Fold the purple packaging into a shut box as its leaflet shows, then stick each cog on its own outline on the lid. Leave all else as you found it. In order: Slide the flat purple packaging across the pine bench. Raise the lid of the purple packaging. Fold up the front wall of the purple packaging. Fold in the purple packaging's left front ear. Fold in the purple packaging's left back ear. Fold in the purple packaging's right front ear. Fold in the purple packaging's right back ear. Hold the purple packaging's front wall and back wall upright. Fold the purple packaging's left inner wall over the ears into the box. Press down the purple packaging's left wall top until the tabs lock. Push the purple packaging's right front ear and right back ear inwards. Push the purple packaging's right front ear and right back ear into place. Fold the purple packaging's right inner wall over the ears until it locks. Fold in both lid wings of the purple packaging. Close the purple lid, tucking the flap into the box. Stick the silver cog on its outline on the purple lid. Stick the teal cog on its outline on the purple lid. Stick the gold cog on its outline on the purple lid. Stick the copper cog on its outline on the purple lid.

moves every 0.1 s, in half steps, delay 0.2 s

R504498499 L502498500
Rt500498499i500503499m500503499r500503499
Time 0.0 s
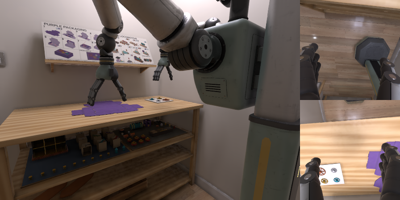C511 R530513517500600500418500443126t500425645i523574647m500574647r477574647e602433491 L459534405500600500582500557126t500576645i523426647m500426647r477426647e470439334

Rt500490494i500510495m500510495r500510495
Rt500481487i500520489m500520489r500520489
Rt500476482i500524484m500524484r500524484
Rt500480484i500519486m500519486r500519486
hold
Rt500494494
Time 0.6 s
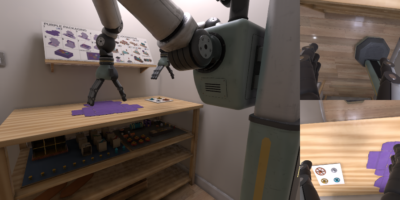C511 R530513517500600500418500443126t500407633i523595635m500595635r477595635e602433491 L458534405500600500582500557126t500576645i523426647m500426647r477426647e470439334

hold
hold
R502496500 L504494499
R502488500e496490501 L504486499e499488504
R504476499e496478501 L504474497e499474504
R504464497e498466500 L504464497e499464504
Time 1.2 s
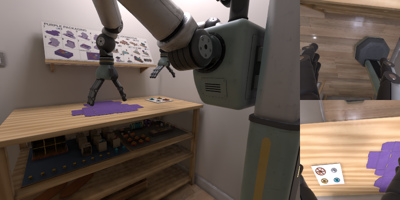C511 R530513517500600500418500443126t500398625i523601630m500601630r477601630e602432491 L459534405500600500582500557126t500576645i523426647m500426647r477426647e470439334

R504454497e496462499 L504454499e501458504
R504446499e495458495 L502446500e503454504
R502452500e495460497 L502450500e501456504
R502458500e496462501 L502458500e499458504
R504460499e496462501 L502460500e499460504
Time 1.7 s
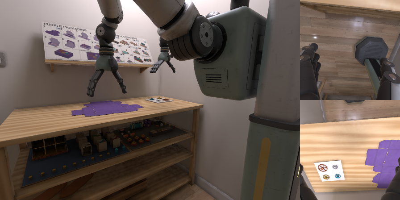C511 R530503517500600500418500443126t500398625i523601630m500601630r477601630e602423490 L459523405500600501582500557126t500576645i523426647m500426647r477426647e471430334

R504458499e496462499 L502458500e499458504
R504460499e496462501 L504458497e499460504
R504460499e496462501 L504458497e499460504
R504458499e496462501 L504456499e499458504
R502456500e494462499 L504458499e499458504
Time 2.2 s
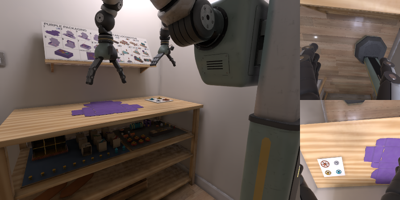C511 R530492517500600500418500443126t500398625i523601630m500601630r477601630e602412490 L458512405500600500582500557126t500576645i523426647m500426647r477426647e471418333

R502458500e494462499 L502458500e499458504
R504460499e496462501 L502458500e499458504
R504462499e496462501 L504460499e497460505
R504458497e496462501 L504458499e499458504
R504458497e496462501 L504458499e499458504
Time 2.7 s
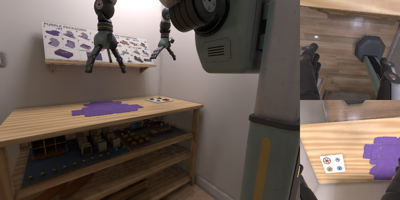C511 R530480517500600500418500443126t500398625i523601630m500601630r477601630e602400490 L458501405500600501582500557126t500576645i523426647m500426647r477426647e471407333

R504458499e496462501 L502458498e499458504
R504464499e496464501 L504462497e497460505
R502472500e497466505 L504470499e493464507
R504484499e497480505 L504482499e493478507
R504492499
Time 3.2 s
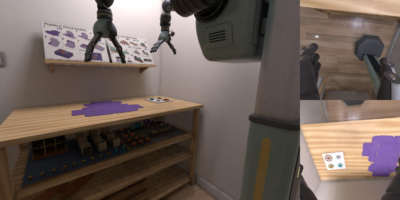C511 R530469517500600500418500443126t500398625i523601630m500601630r477601630e602389490 L458490405500600500582500557126t500576645i523426647m500426647r477426647e470396333

hold
hold
hold
hold
hold
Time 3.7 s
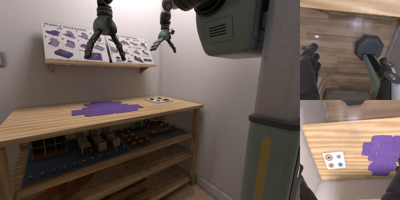C511 R530468517500600500418500443126t500398625i523601630m500601630r477601630e602386491 L459488405500600500582500557126t500576645i523426647m500426647r477426647e470394334

L502498500500498500500
L500498498502494500500
L497498494502488500500
L497500490504482499500e501508492
L496500488504478497500e502508486
L494500489506474497500e501512482
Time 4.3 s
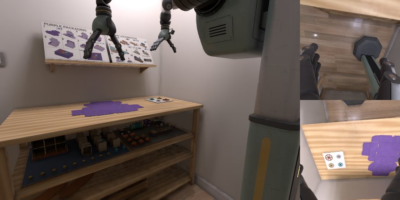C511 R530467517500600500418500443126t500398625i523601630m500601630r477601630e602386491 L458488404500600502578499563126t500576645i523426647m500426647r477426647e470395332

L492504487505468495500e499518478
L494506487505462493500e497522478
L494508487507458493500e498526472
L494510487507456493500e500530470
L498514488507454489500e496536472
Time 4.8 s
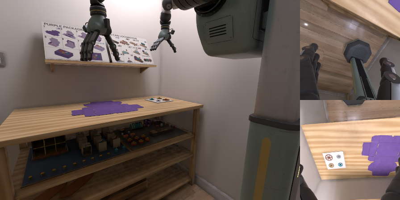C511 R530467517500600500418500443126t500398625i523601630m500601630r477601630e602386491 L455490401504600508555491583126t500576645i523426647m500426647r477426647e470399326

L499518490508450487500e496542472
L501520494508448485500e494546475
L506522499505446481500e491550477
L509526505505446479500e489554481
L512530510503446477500e486558486
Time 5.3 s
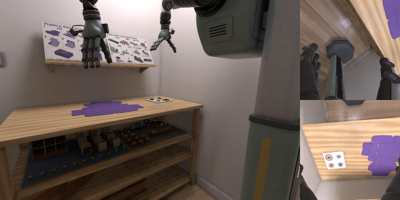C511 R530467517500600500418500443126t500398625i523601630m500601630r477601630e602387491 L454495399511598518510481598126t500576645i523426647m500426647r477426647e470410317

L516530516503446475500e485562494
L521530521500446474500e483564496
L524530529498448472500e479566507
L527530535496450470500e477564511
L532530540494450469500e477562521
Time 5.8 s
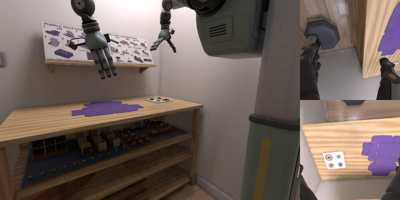C511 R530467517500600500418500443126t500398625i523601630m500601630r477601630e602386491 L458504404521593529456483588126t500576645i523426647m500426647r477426647e467425313

L534526544490454471500e472558528
L537522549488456471500e471552538
R504500499 L540520551486458472500e472548544
Re492502499 L540518551482460472500e473540550
L540516551479462477500e472528557
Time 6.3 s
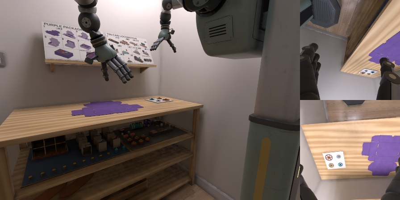C511 R530467517500600500418500443126t500398625i523601630m500601630r477601630e602386491 L466512416534588533420508560126t500576645i523426647m500426647r477426647e460440319

L540512553477460479500e471520563
L537510547475462483500e471512565
L532508540474466486500e478502562
L525504537472466490500e479492566
L521502533473466494500e479484566
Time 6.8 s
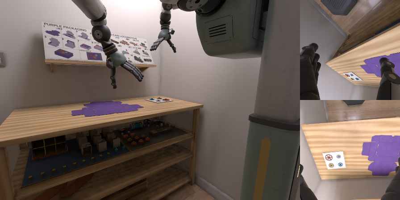C511 R530468517500600500418500443126t500398625i523601630m500601630r477601630e602386491 L476516430540587528409534524126t500576645i523426647m500426647r477426647e453447334

L516500528473466498500e482478561
L511500523474468502500e486472559
L505498520475468506500e490464558
L496496517475466510500e491462554
L490494512477466511500e497462549
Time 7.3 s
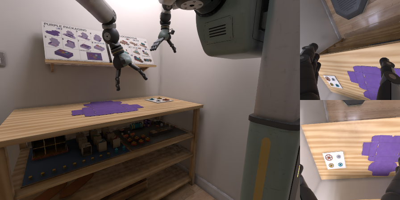C511 R530468517500600500418500443126t500398625i523601630m500601630r477601630e602387491 L480517438536592518409538485126t500576645i523426647m500426647r477426647e449443350

L487492508479466511500e500458544
L482490505482468513500e504454542
L478488503484470514500e505454538
L476488501486472516500e507458533
L476486499488472516500e508460529
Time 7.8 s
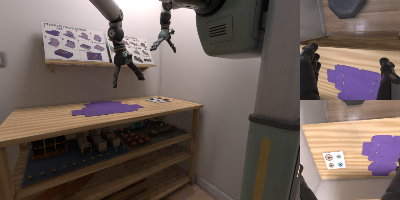C511 R530468517500600500418500443126t500398625i523601630m500601630r477601630e602386491 L475515440521597508416523451126t500576645i523426647m500426647r477426647e449431362

L475484497490474516500e510462525
L477484497492476513500e509466521
L479486497493478511500e509470519
L482488499495482511500e508474517
L486488498497486510500e508478515
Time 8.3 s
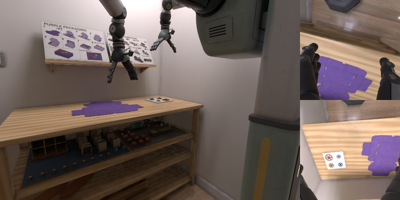C511 R530467517500600500418500443126t500398625i523601630m500601630r477601630e602386491 L468512440507600502429507430126t500576645i523426647m500426647r477426647e451420368

L490490497497490508500e506484511
L493492497499492504500e503492508
Le503494508
hold
L502498500
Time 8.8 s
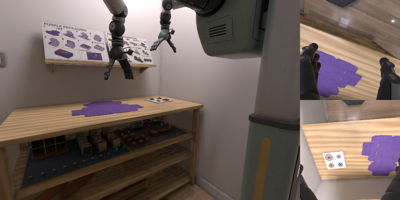C511 R530467517500600500418500443126t500398625i523601630m500601630r477601630e602386491 L463510439501600500438501422126t500576645i523426647m500426647r477426647e453415370

hold
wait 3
L506496497
hold
hold
L504498499
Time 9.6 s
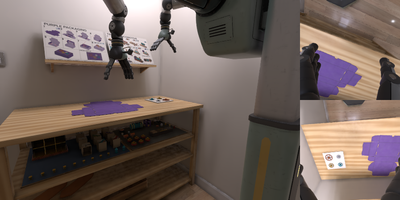C511 R530468517500600500418500443126t500398625i523601630m500601630r477601630e602386491 L464510439501600500437501422126t500576645i523426647m500426647r477426647e453415370

B501504500
B502513500
B505525500
L495502495500500500500 B507537500
B509547500
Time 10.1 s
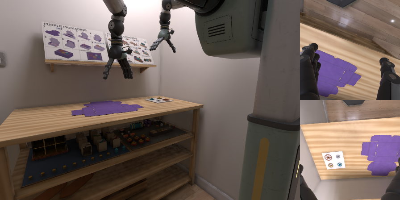C511 R528468516499600500418499443126t500398625i523601630m500601630r477601630e600386490 L462509438500600500437500422126t500576645i523426647m500426647r477426647e451414369

B510554500
B511556500
B510556500
B510553499
B509546499
